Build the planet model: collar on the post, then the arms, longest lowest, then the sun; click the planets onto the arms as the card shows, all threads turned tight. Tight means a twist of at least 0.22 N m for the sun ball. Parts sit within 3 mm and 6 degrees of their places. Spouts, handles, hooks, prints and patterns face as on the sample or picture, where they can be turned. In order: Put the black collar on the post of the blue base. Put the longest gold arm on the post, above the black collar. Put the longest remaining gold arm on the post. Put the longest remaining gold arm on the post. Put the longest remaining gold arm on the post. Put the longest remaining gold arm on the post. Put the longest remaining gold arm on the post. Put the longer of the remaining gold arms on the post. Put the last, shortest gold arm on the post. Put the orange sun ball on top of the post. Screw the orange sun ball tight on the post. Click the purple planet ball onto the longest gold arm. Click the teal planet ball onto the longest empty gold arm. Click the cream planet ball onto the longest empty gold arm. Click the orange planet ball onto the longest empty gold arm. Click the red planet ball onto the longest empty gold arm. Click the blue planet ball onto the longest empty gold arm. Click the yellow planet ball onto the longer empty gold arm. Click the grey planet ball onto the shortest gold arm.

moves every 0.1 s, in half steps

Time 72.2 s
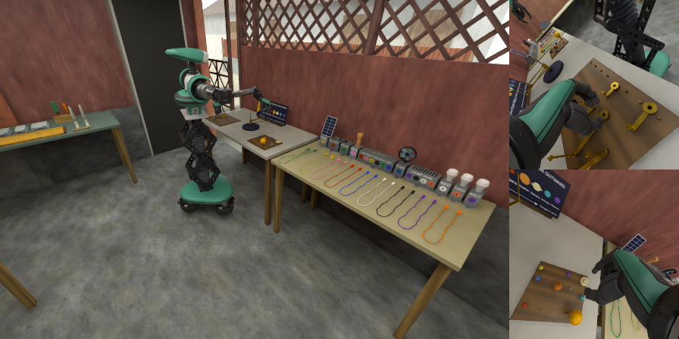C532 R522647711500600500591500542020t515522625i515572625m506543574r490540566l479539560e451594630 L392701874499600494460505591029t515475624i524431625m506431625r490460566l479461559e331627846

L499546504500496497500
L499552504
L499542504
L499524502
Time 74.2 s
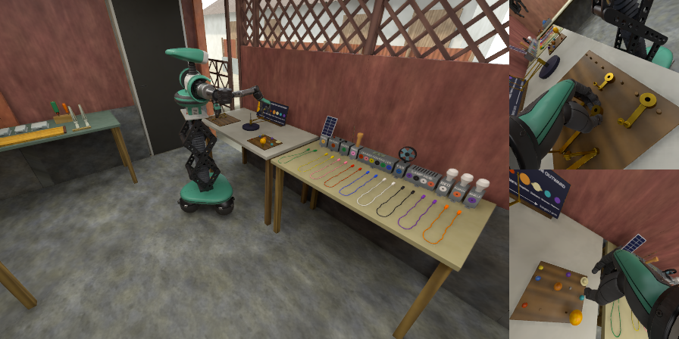C532 R522647711500600500591500542020t515522625i515572625m506543574r490540566l479539560e451594630 L392711875500600493458506591015t515469624i524439625m506439625r490460559l479460554e335633845

L498474499503500497500r500499497l500499498
L500446497507500495500e460460508
L500420497e457448512
L506404492i497511496r500499499l500499499e466444513
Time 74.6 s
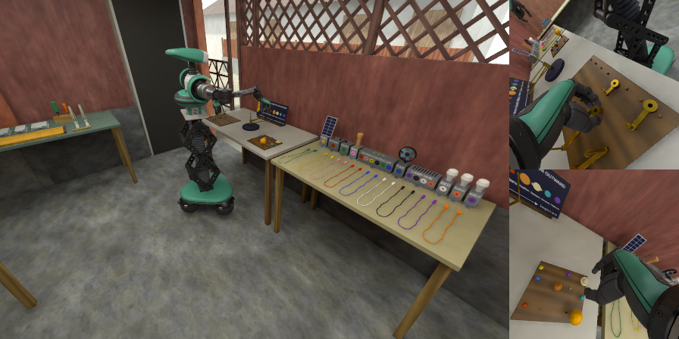C532 R522647711500600500591500542020t515522625i515572625m506543574r490540566l479539560e451594630 L392701875502600497458504591015t514469624i525440625m506439625r490459557l479460552e329626846

L528404479498502499500
L549418462
L569446447i498512496r499499499l500499499
L580468439499502502500
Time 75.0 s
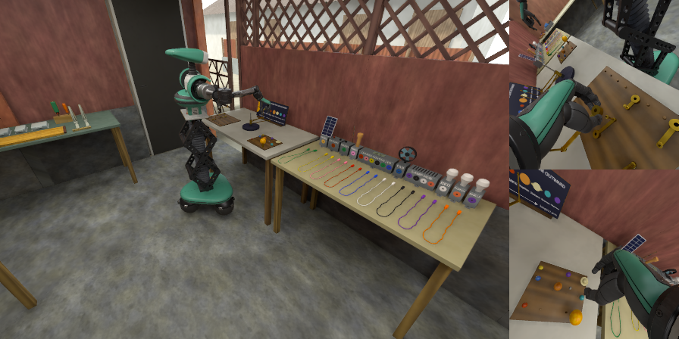C532 R522647711500600500591500542020t515522625i515572625m506543574r490540566l479539560e451594630 L403684867502600497459504591015t514469624i524439625m506439625r490458556l478458551e327620848

L587480434
L587484434
L587486434500502497500
L590484434
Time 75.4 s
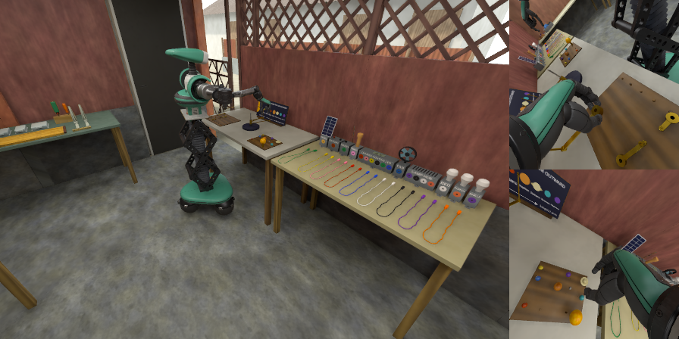C532 R522647711500600500591500542020t515522625i515572625m506543574r490540566l479539560e451594630 L419681855502600497461504592015t514469624i524439625m506439625r490458556l478458551e336623850

L590484434
L590484434498502499500
L588484433
L590482434
